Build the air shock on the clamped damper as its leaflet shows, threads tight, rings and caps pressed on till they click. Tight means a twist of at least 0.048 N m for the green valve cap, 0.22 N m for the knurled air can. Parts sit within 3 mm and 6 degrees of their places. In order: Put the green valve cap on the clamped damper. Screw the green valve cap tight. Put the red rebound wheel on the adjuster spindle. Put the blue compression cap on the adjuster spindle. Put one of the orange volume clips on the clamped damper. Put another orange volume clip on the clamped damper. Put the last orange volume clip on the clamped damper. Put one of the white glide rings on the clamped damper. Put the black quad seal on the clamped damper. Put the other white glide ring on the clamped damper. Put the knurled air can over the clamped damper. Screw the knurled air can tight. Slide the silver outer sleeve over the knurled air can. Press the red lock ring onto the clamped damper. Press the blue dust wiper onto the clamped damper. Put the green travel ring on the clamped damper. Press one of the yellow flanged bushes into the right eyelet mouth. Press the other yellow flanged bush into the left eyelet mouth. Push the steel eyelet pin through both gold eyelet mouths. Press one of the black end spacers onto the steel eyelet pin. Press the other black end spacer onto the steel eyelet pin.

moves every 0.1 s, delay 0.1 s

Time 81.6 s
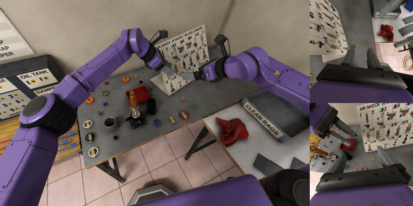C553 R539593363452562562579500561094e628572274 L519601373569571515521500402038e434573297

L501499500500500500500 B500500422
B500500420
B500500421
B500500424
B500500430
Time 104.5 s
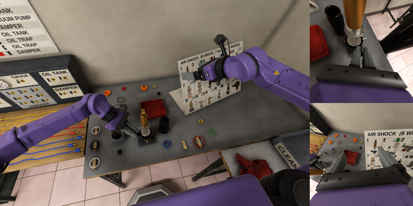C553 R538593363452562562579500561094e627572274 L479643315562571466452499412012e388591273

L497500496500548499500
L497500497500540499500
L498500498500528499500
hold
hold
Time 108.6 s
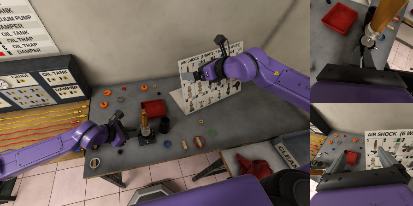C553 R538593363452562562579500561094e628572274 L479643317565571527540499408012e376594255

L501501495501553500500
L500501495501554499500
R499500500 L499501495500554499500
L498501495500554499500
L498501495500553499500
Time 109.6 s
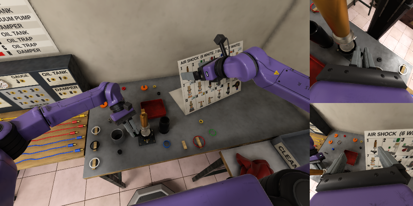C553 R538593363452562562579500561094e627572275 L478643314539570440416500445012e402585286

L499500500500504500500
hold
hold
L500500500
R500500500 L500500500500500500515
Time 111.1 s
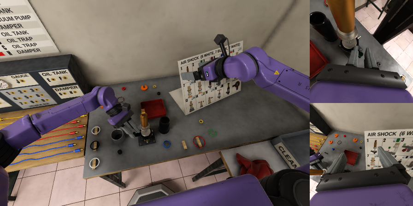C553 R538593363452562562579500561094e628572274 L479644315564571471460499408022e388590274

L501499506501436499500
L501498506501438499500
L501497504501441498500e478507458
L500497503501445498500e487513467
L500498503501446498500
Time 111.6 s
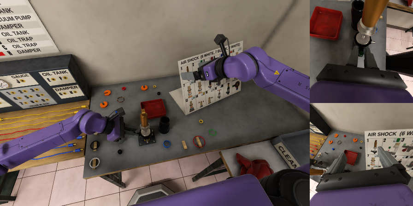C553 R538593363452562562579500561094e628572275 L479644317564572528540500408022e376594255

L499497504501446498500
L498497504502451498500
L498495505502458498500
L499496504502471499500
L499497502501483499478
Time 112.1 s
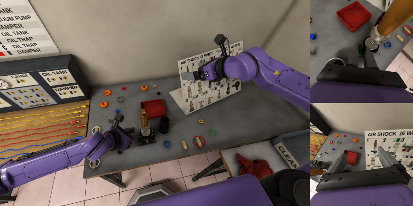C553 R538593363452562562579500561094e627572275 L478643319539571559584499445022e379602254

hold
hold
hold
hold
L501500499500505501500
L501501499500513501500
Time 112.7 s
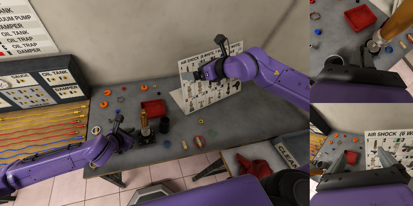C553 R538593363452562562579500561094e628572274 L478643319537570561586499449012e380603254

L502501498500526501500
L503501496500539501500
L503501496500546501500e489472500
L502501495500549500500e495476507
L502501495500550500500e503485516
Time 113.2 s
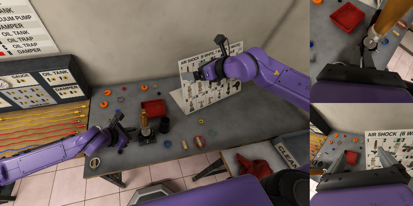C553 R538593363452562562579500561094e628572274 L479643318561571535549500413012e376594253

L501501495500551500500
L501501495501552500500
L500501495501553499500
L500501495500554499500
L499501495500554499500
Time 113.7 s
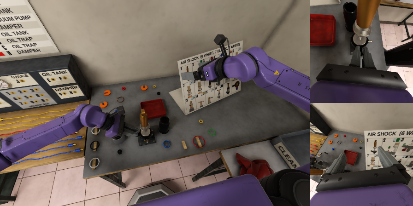C553 R538593363452562562579500561094e627572274 L479643316569571485480499402012e382591266

R499500500 L498501495500554499500
L497501495500553499500
L497500496500548499500
L497500497500539499500
L498500498501526500500
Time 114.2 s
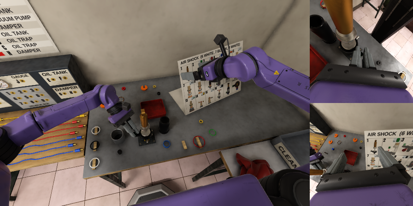C553 R538593363452562562579500561094e627572274 L478643314546570446425499434012e399585284

L499500499501514500500
R500499499
hold
hold
hold
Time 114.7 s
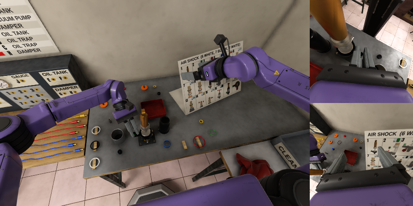C553 R538593363452562562579500561094e628572274 L478643314536571439414500448012e404584287

L500500500500500500514
L500500500500500500510
hold
hold
L500500500500498500500
L500500500500491500500
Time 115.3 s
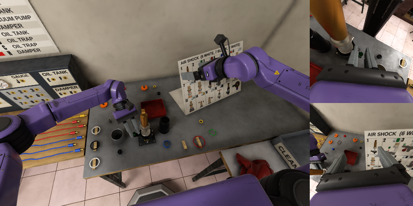C553 R538593363452562562579500561094e628572274 L478643314537571439415500448022e404584287

L501500501500480500500
L502500501500464500500
L503500502500451499500
L502500504500442499500
L501499505500438499500e451519441
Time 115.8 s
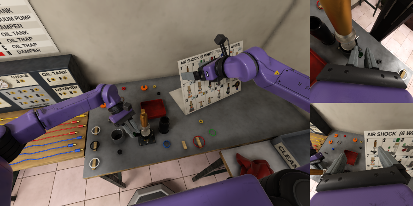C553 R538593363452562562579500561094e628572274 L479643315557571458441500419022e389589275

L501499505500438500500
L500499505500439499500
L501498505501442499500e475505457
R500500500 L500498504501444498500e484510465
L500497503501446498500e493516475
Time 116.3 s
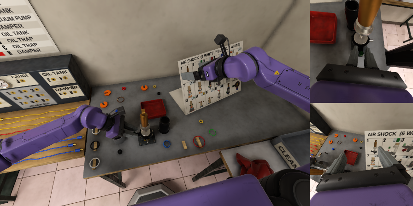C553 R538593363452562562579500561094e628572274 L479644317567572519528500404022e376593256

L499498503501446498500
L499497504501449499500
L498496504502455499500
L498496504502465499500
L499497503502478499500
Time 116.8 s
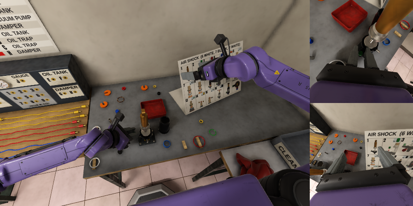C553 R538592363452562562579500561094e628572275 L478643318544572554578500437022e378601254

L499499502501489499478
hold
hold
hold
L501500499500503501500
L501501499500510501500
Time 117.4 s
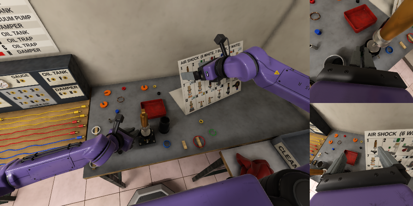C553 R538592363452562562579500561094e628572275 L478643319537570561586499449012e379602255

L502501498500521501500
L503502497500534501500
L503502496499543501500
L502502495499548500500e493473504
L502501495500549500500e500480512
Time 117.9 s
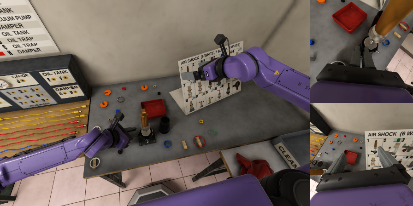C553 R538593363452562562579500561094e628572274 L479643318559571538554499416012e376594254

L501501495500550500500e507489520
L501501495501552500500e515497529
L500501495501553499500
L500501495501554499500
L499501495500554499500
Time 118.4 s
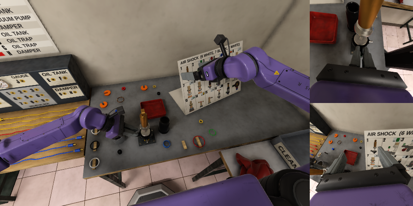C553 R538593363452562562579500561094e627572274 L479643316570571494493499400012e381591265

L498501495500554499500
R499500500 L497501495500553499500
L497500496500551499500
L497500497500542499500
L498500498501532500500
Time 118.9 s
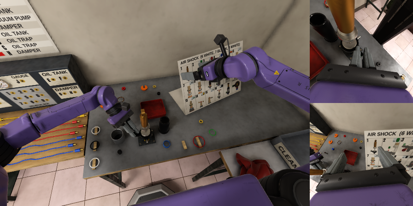C553 R538593363452562562579500561094e627572274 L478643314549570448428499431012e398585283

L498500499501519500500
hold
hold
hold
L500500500500500500500
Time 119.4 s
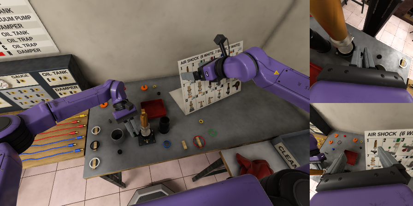C553 R538593363452562562579500561094e627572275 L478643314536571439414500448012e404583287

L500500500500500500515
L500500500500500500510
hold
hold
hold
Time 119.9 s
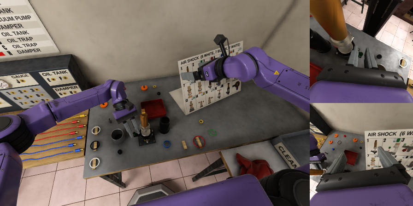C553 R538593363452562562579500561094e628572275 L478643314536570439414500448022e404583287

L500500500500494500500
L501500501500485500500
L502500501500470500500
L502500502500455500500
L502500503500445500500
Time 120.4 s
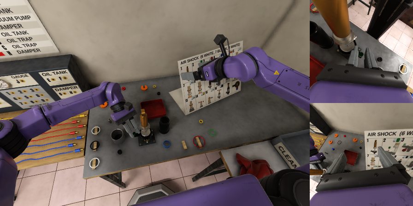C553 R538593363452562562579500561094e627572274 L479643315550571451430499428022e395587281

L501500505500439499500
L501499505500438499500
L501499506500438499500
R501500500 L501498505501440499500e471503454
L500498504501444499500e481509462
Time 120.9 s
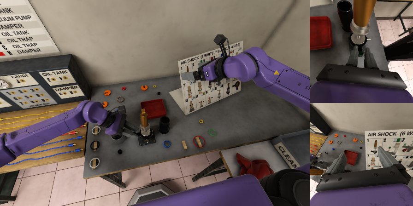C553 R538593363452562562579500561094e628572275 L479644317569572504507500400022e378590261

L500497503501447498500e488514470
L500497503501449498500
L499497503501449498500
L498497504502453499500
L498496504502459499500
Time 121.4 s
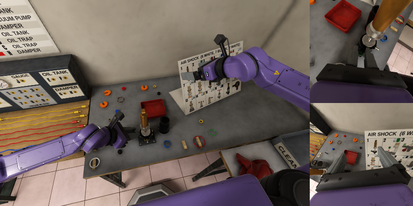C553 R538593363452562562579500561094e628572275 L479644318547572551574500433022e376597254

L499496504502471499500
L499498502501483499478
hold
L500500500
hold
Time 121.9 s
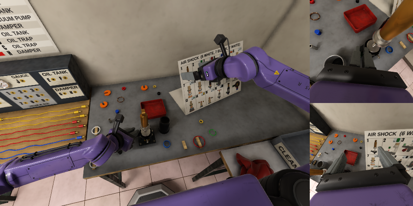C553 R538593363452562562579500561094e628572274 L478643319537570561586499449012e379601256

hold
L501501499500506500500
L501501499500513501500
L502502498500526501500
L503502496500538501500
L503502496500546501500e490473499
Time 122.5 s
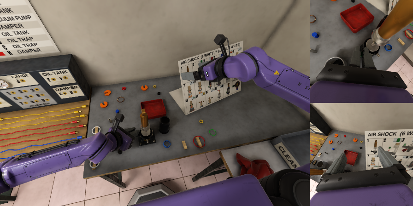C553 R538593363452562562579500561094e628572275 L479643319547571553576500434012e377596254

L502502495500549500500
L501502495500550500500e503477518
L501501495500551500500
L500501495500552500500
L500501495501553500500
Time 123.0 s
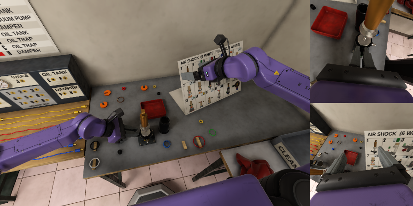C553 R538593363452562562579500561094e627572274 L479643317570571506509499400012e377588261

L499501495501554499500
L498501495500554499500
L497501495500554499500
L497501496500553499500
L497500497500548499500
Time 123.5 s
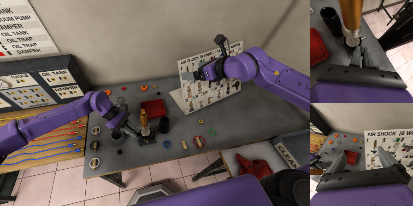C553 R538593363452562562579500561094e627572274 L479643315559571460445499417012e392585279

L497500498500539499500
L498500499501526499500
L499500499501514500500
L499500500
hold
